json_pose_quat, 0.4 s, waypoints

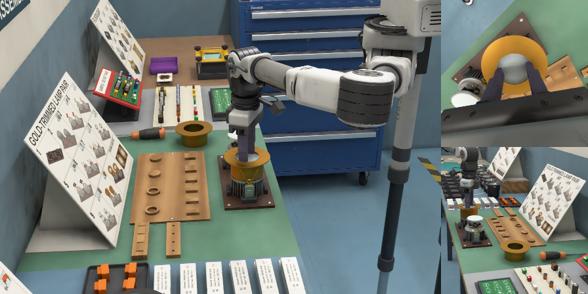R 570 -11 115, -1 0 -100, 47 88 0, 39. Base. Camera 766 1242 741, -10 -90 -43, -99 12 -2
{"arm": {"position": [0.570, -0.011, 0.115], "rotation": [0.004, -0.244, -0.970, 0.001], "gripper": 0.039}, "base": [0.000, 0.000, 0.000]}

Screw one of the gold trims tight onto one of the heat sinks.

{"arm": {"position": [0.570, -0.012, 0.115], "rotation": [-0.001, -0.659, -0.752, 0.005], "gripper": 0.048}}
